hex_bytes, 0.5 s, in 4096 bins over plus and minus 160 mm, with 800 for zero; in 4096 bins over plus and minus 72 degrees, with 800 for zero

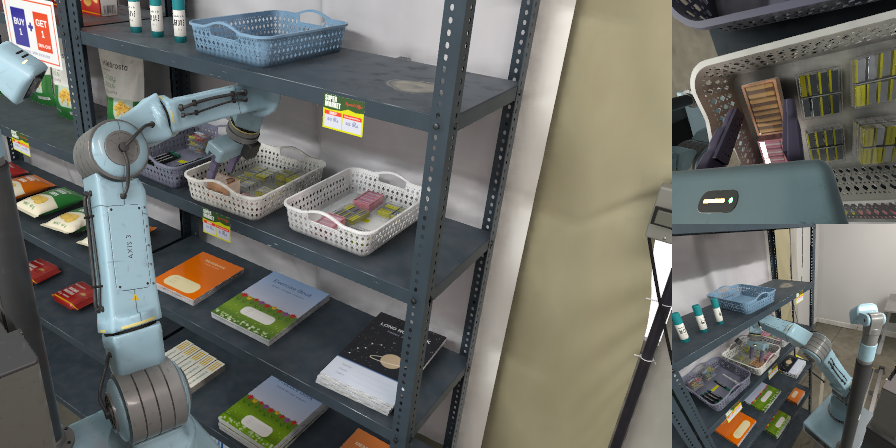R -205 512 1255, -34 91 23, 55 0 83, 49. Base. Camera 574, 2 45 89, 100 -5 0

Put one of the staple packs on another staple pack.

7898506505D0A63869527800800800
